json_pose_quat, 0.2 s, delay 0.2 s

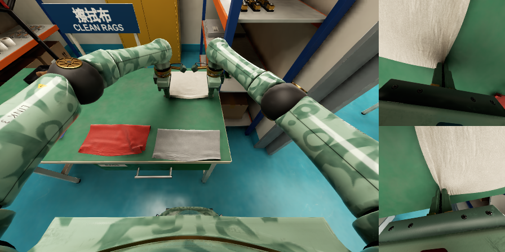R 664 -105 823, 1 0 -100, 100 -1 1, 3. L 665 110 822, 2 1 -100, -100 0 -2, 3. Base. Head 0 56. Camera 180 0 1264, 56 0 -83, 0 -100 0
{"right": {"position": [0.664, -0.105, 0.823], "rotation": [0.005, 0.709, 0.705, 0.004], "gripper": 0.003}, "left": {"position": [0.665, 0.110, 0.822], "rotation": [0.010, -0.706, 0.708, -0.005], "gripper": 0.003}, "base": [0.000, 0.000, 0.000], "head": [0.000, 0.979]}

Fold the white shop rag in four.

{"right": {"position": [0.609, -0.105, 0.852], "rotation": [0.006, 0.706, 0.708, 0.005], "gripper": 0.005}, "left": {"position": [0.611, 0.110, 0.850], "rotation": [0.006, -0.706, 0.708, -0.007], "gripper": 0.005}}
